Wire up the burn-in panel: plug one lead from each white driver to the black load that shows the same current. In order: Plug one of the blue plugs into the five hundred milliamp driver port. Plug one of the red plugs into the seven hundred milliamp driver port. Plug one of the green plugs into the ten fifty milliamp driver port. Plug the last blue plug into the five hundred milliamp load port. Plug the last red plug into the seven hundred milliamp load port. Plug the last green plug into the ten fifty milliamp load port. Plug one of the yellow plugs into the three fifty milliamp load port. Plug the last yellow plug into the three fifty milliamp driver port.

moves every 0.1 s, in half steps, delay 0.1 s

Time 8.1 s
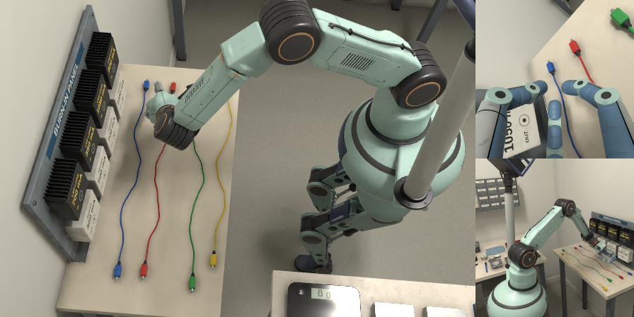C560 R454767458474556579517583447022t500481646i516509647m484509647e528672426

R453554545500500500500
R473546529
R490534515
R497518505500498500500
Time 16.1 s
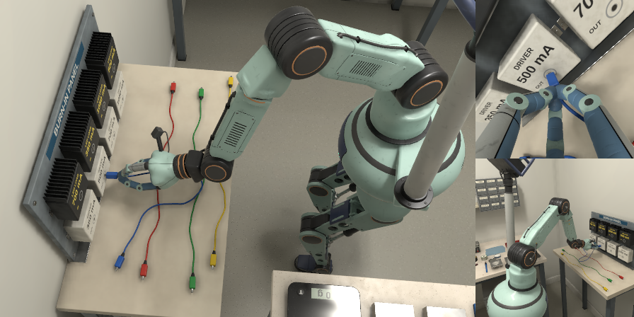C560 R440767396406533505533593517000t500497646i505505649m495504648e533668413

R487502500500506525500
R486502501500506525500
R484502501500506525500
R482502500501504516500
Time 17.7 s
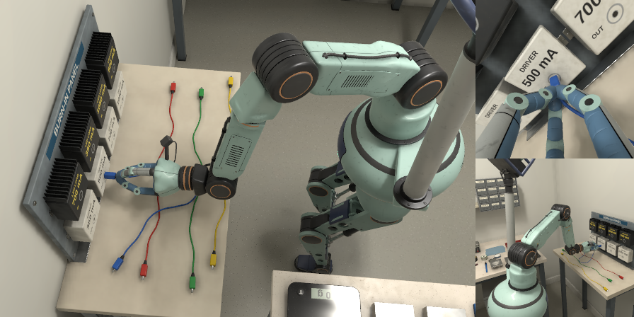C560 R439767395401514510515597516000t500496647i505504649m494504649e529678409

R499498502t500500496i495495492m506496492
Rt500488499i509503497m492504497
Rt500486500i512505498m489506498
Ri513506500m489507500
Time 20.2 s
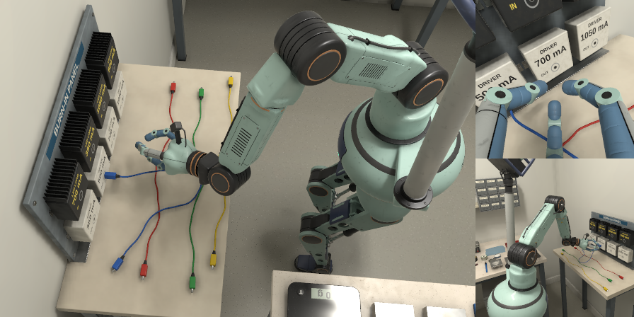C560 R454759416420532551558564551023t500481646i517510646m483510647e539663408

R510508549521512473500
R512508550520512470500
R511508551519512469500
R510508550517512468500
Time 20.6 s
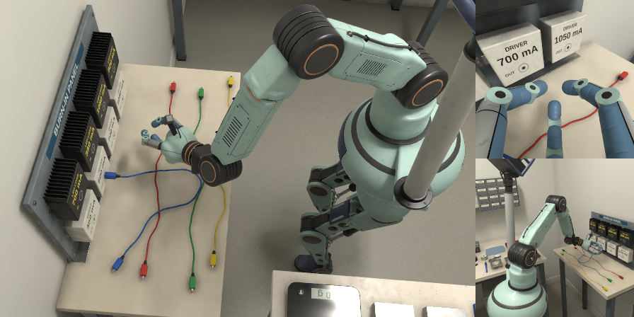C560 R456761427434540563575541553023t500481646i517510646m483510647e538662412

R509508552515510467500
R512508554513508466500
R512508554512508465500
R511510556510508464500
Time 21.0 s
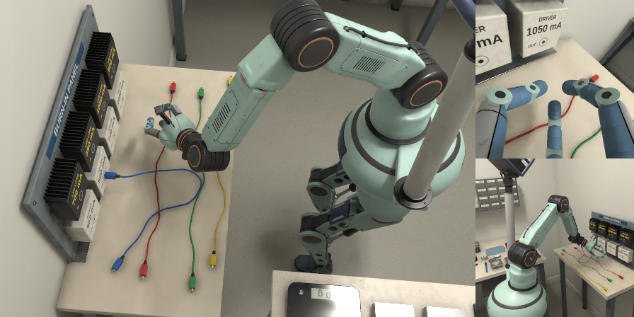C560 R459763439450548572585514550023t500481646i517510646m483510647e536662416

R509510555508508464500
R510512558506506463500
R510514558504504463500
R512518558502504462500
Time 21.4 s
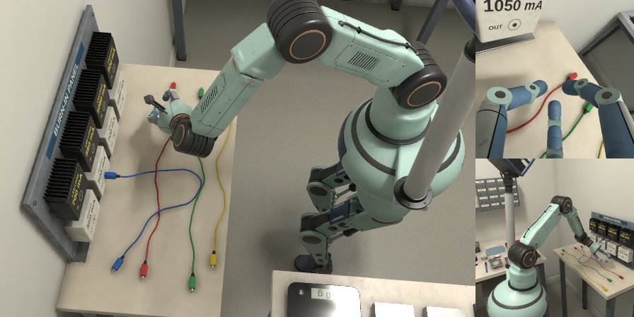C560 R462766452468556577588487546023t500481646i517510646m483510647e534663422

R511522556499504463500
R507532551498502465500
R503538545496500469500
R501536532496500478500
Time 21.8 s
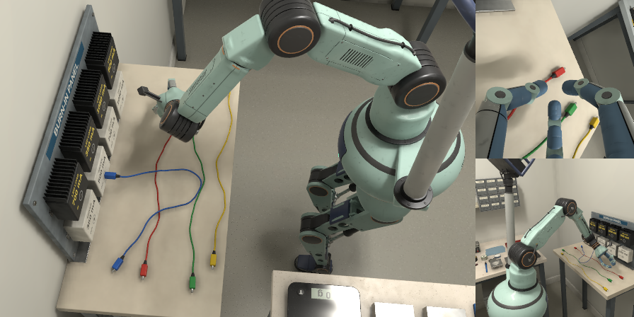C560 R464773463485563576582465545023t500481646i517510646m483510647e530668428

R500528518498500490500
R501516507
R502506501500500500500
R500500500
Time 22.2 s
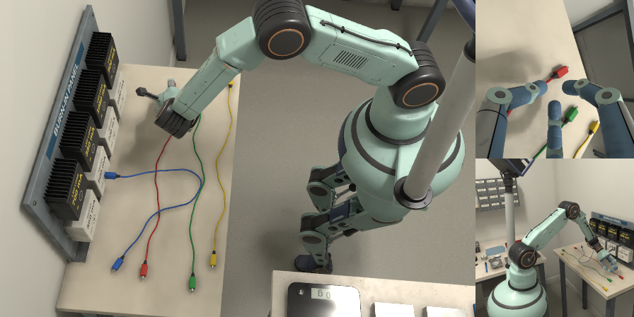C560 R464777466488564576581462545023t500481646i517510646m483510647e528671430

hold
R499500502
R497506514
R493514530
R490520536500502500500
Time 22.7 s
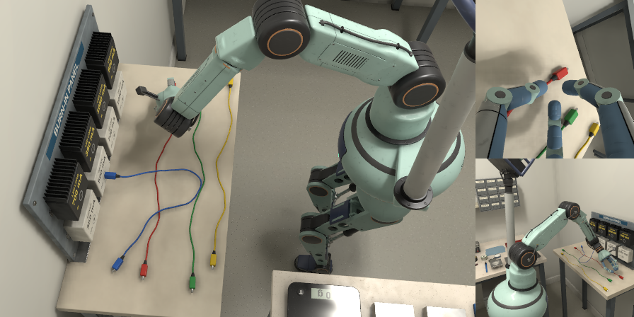C560 R464778468488564576581462545023t500481646i517510646m483510647e528671430

R492524532
R494520520
R497516510t500504500i496498500m505498500
R498510504
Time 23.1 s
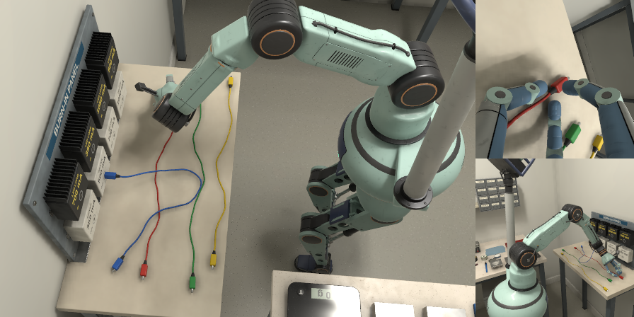C560 R462783474489564576581462544021t500481646i516509646m484509647e525676434

R500506500t500504500i496498500m505498500
R500506500t500504500i496497500m505497500
R500508500t500504501i496497500m505497500
R502508501t500503501i496497500m505497500
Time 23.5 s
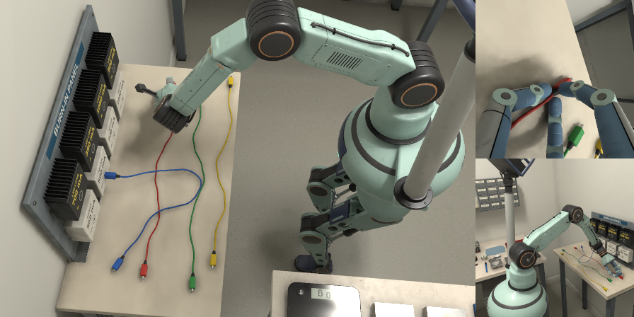C560 R462784474489564576581462544008t500489646i511507647m490507647e525677434

R502508501t500503501i496498500m505497500
Rt500503501i495498500m505496500
Rt500504501i499500500m505495499
Rt500505500m506495498
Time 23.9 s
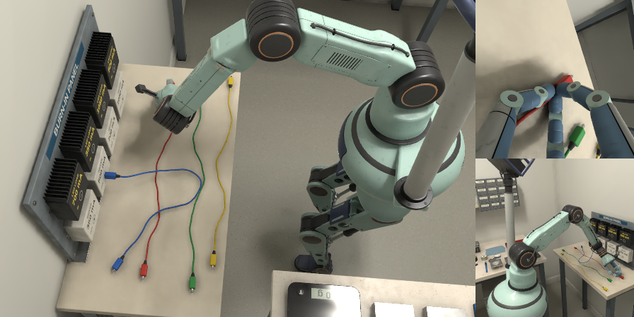C560 R462784473488564576581462544003t500492647i510506648m493506649e525677434

Rt500502499i496498498m504496497
Rt500505497i491494495m509493494
R502502501499498497500t500506496i489493494m511491493
R502488501501492498500t500506497
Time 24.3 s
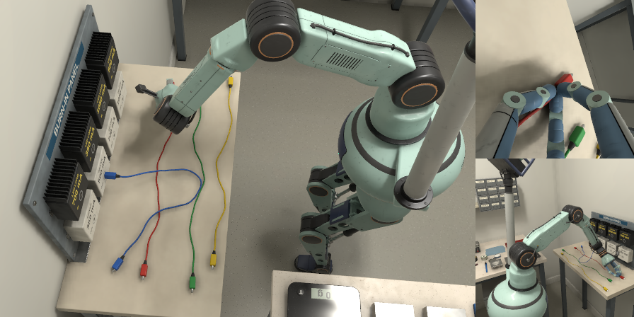C560 R462784474488564576581462545002t500493647i510505647m493506648e525677434

R501474494502484501500i489494495
R500460482502472501500t500507497i491495496m512491493
R500458470503464499500t500508496i490494495m513491492
R498462461504462500500t500509495i489494493m514490491
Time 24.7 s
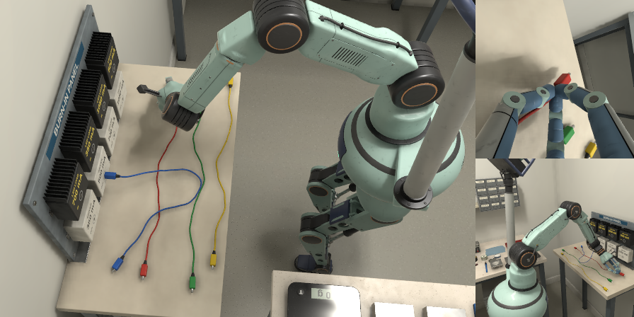C560 R462777470474563573571461559000t500493647i506503647m494505648e530668433

R497472455504464502500t500510494i488494492m515490490
R494478452504464502500t500511494i487493492m516489489
R495484450504464502500i486492492m517489489
R494486447503462504500t500512494i486492491m518488488
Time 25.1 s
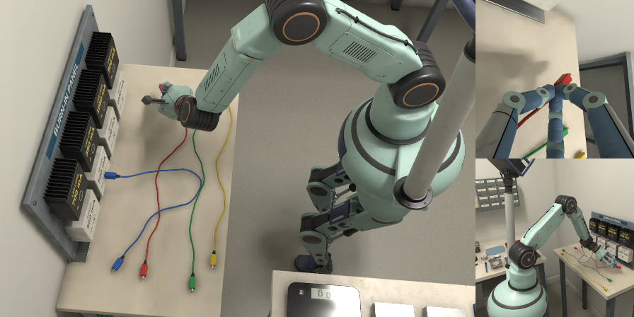C560 R460772461456560567555460573000t500493647i506503646m494505648e534662431

R495488450503462504500t500513493i485491490m519487487
R495490450504464502500t500514492i485491489m520487486
R495490450503464504500t500515491i484491488m521486484
R495492450501462503500t500516490i484491488m522486483
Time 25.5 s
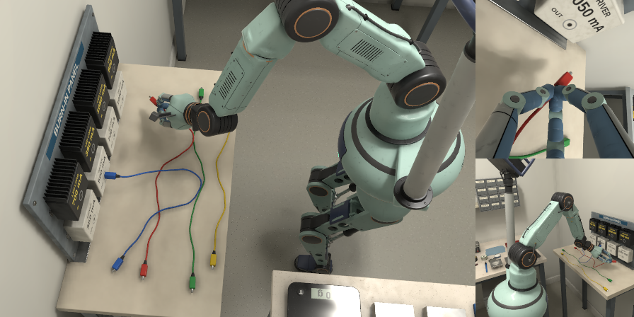C560 R458769447435557551531459586000t500492647i503502645m494505648e538656428

R493492449501462503500t500518489i484491488m523485482
R492490451503462504500t500519489i484491488m524485481
R490492450503462504500t500520488i483490487m525484480
R488492450500462504500i482490487m526484479
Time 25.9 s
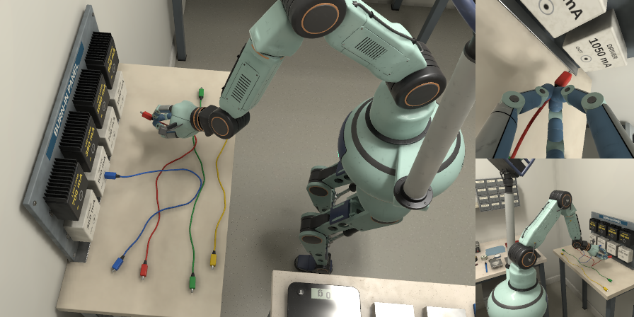C560 R456767436422555531507458590000t500492647i502501643m494505648e540654428

R482494452500462504500t500521487i482490487m527483478
R477496458500464504500t500522486i481490486m528483477
R475498466500470504500t500523486i480489485m529482476
R475500482499480502500t500524485i480489484m530482475
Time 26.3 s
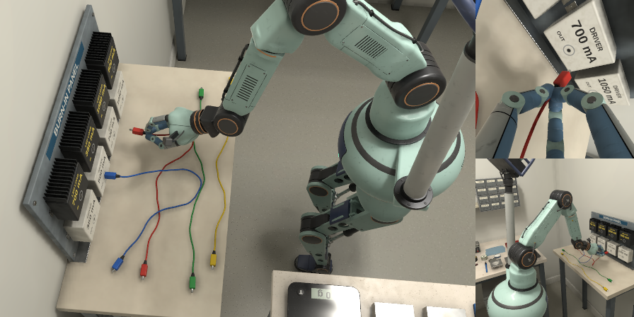C560 R451766426415552510485457589000t500492647i501501643m494505648e540654430

R480502491500490500500t500523485m529482475
R489502499t500522486i482490486m528483477
hold
hold
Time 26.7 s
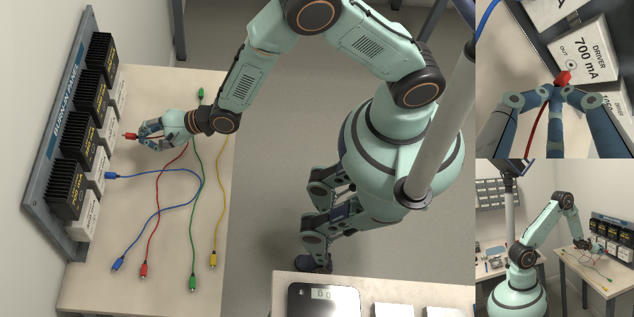C560 R449766425415552507481457588000t500491648i502500643m494505648e539655431

R495500502499502493500
R487500502499502486500
R486500501498504483500
R486500501498504483500i481490485
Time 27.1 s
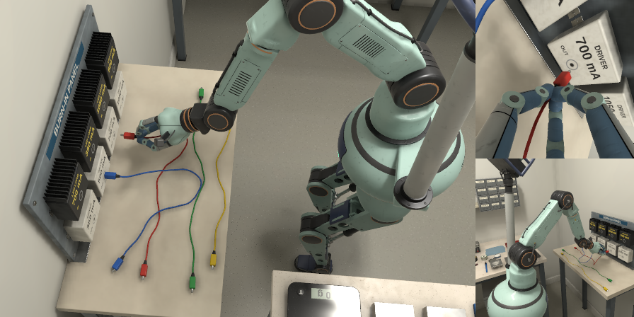C560 R447767425420559508479459589000t500492647i502500643m494505648e540654431

R487498500497502489500
R487498500
R488500501
R488500501
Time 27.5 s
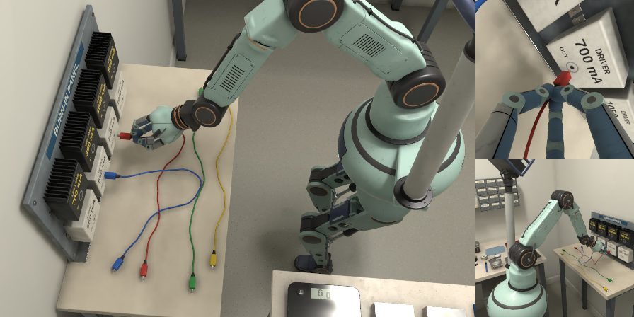C560 R444766425423563508478462590000t500492647i502500643m494505648e540654431

R490500502
R490500502
R488500501
R488500501t500524485i479488483m530482475
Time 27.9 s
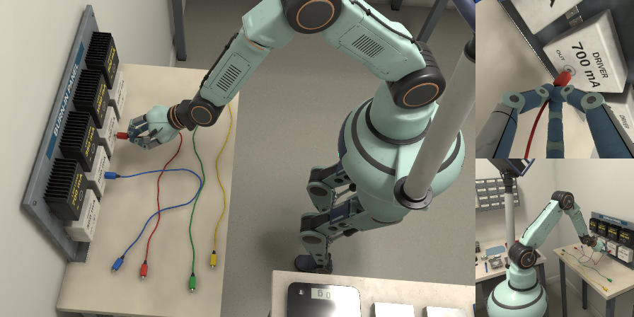C560 R442766425423563507478462590000t500492647i502500643m494505648e539655432

Rt500528481i475486477m534479468
R493500501t500531477i471484472m537477462
Rt500534473i468482466m540476455
Rt500537470i466481461m542475450
R494500499501500503500t500537469i465481460m542474449
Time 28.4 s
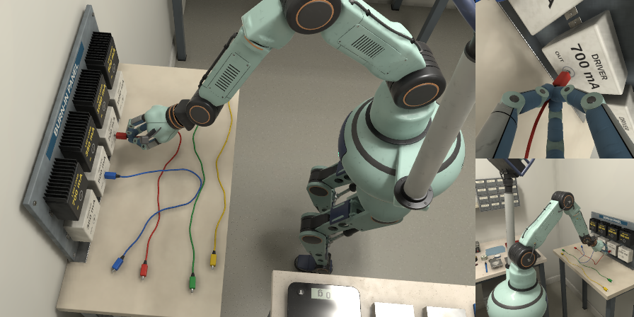C560 R442766425423563507477462590000t500492647i502500643m494504648e539655432

R493502501502500513500i465480459m542474448
R493502501503498524500t500538468i464480458m543474447
R493502501503498529500t500538467i464480457m543474445
R491502500502498530500t500539466i463480455m544474444
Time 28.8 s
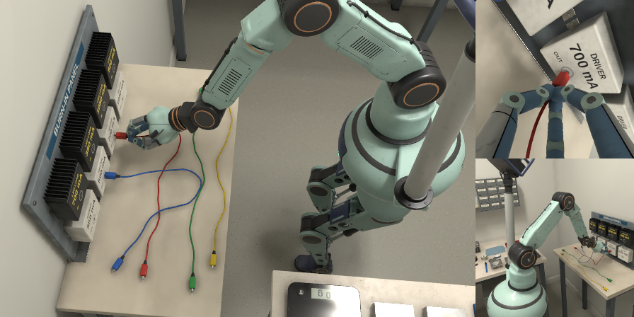C560 R442767425418556508480459589000t500492647i502500643m495504648e538657431

R488504501502498530500t500539465i463479454m544473442
R488504501504498531500
R487502500504498531500
R485502499501498532500
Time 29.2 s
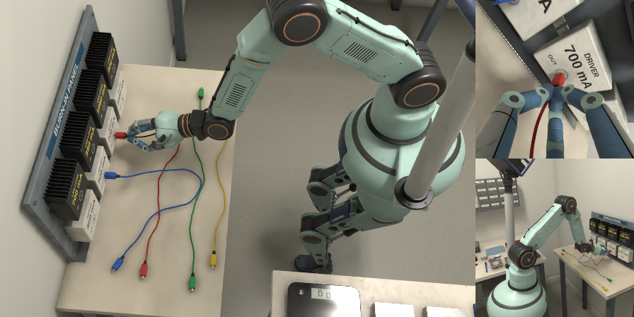C560 R442767425407536507489453588000t500492647i502500643m495504648e532665430

R484504501501498532500m544474443
R486504501502498530500
R481500501
R474498502500500509500t500539466
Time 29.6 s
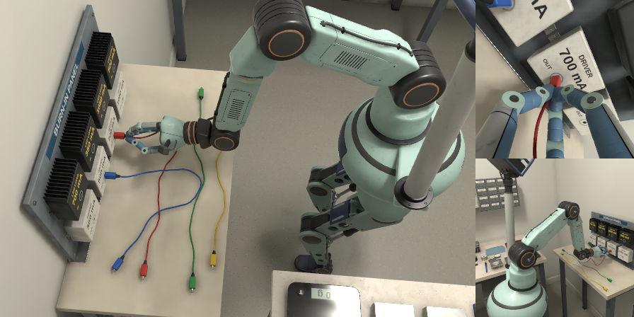C560 R441767425402516506497451587000t500492647i502500643m495504648e527674429

R471496503
R467496503
R467496503
hold
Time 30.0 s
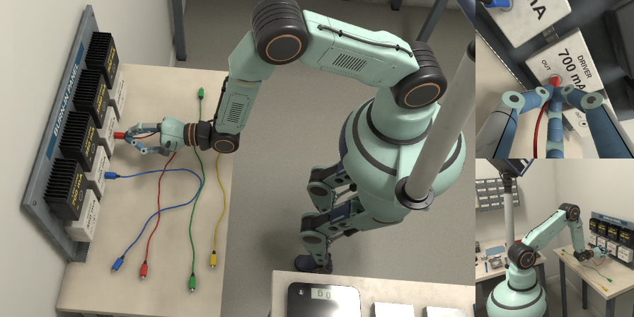C560 R440767425401515506498451587000t500492647i502500643m495503647e526675429

Ri463480455
hold
R470496502t500537468i464480458m543475447
R484496501t500533474i468483467m539477457
R497496501t500529480i473486476m535480467
R500498500501500503500t500523485i479489483m529483475
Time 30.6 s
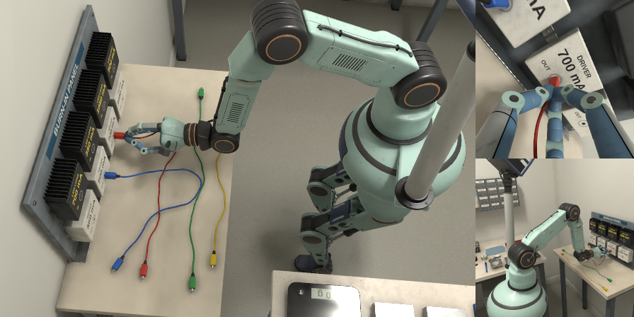C560 R441767425401515507498451587000t500492647i502500643m494503648e526674429

R500498500t500520488i482491487m525485480
Rt500514491i489495492m518490486
Rt500500497i503503500m502499495
Rt500491499i513509503m491505498
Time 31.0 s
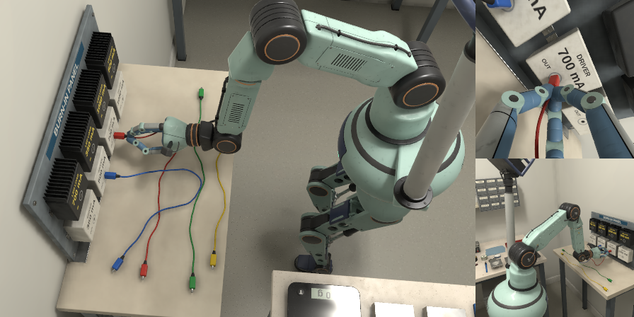C560 R442767425401514507499451587000t500491647i502500643m494504648e526674429

Rt500490500i515510504m489505499
Rt500490500i512508504m489505500
Rt500496500m494503501
Rt500499500m498501501
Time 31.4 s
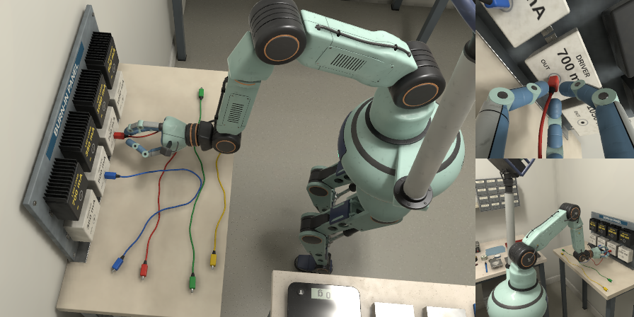C560 R441767425401514507499451587021t500480646i516509646m484509646e526674429

hold
R503498499
hold
hold
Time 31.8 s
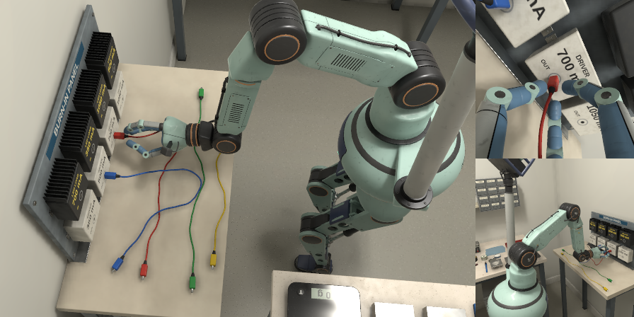C560 R441767425401514507499451587023t500480646i517509647m483510647e526674429

hold
R512492499499506497500
R524484501500512496500
R535480507499520493500
R540484514498528487500
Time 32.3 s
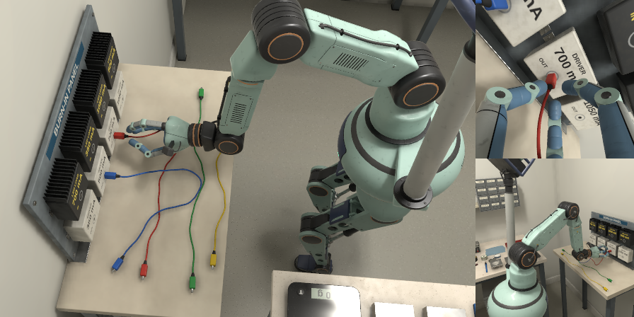C560 R445764426402516513503451587023t500480646i517509647m483510647e530669426

R542488520496532486500
R544494523496534486500
R542498527496534486500
R541500529494534486500
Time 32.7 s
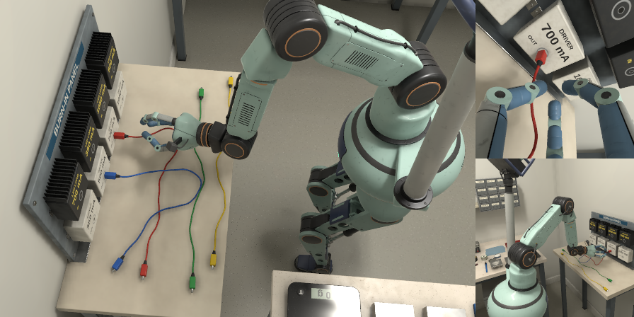C560 R455763431410526534519452586023t500480646i517509647m483510647e535662421

R539502530493534487500
R538506531493534487500
R538506531493534487500
R537506533492534489500
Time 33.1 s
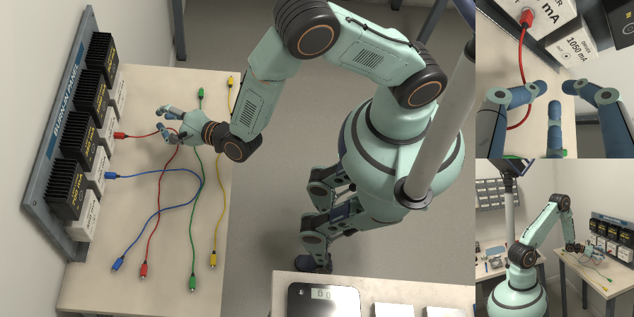C560 R462764437422535551533454582023t500480646i517509647m483510647e538659420

R537506533490534488500
R535506532490534490500
R535506532490534490500
R536508535490534490500
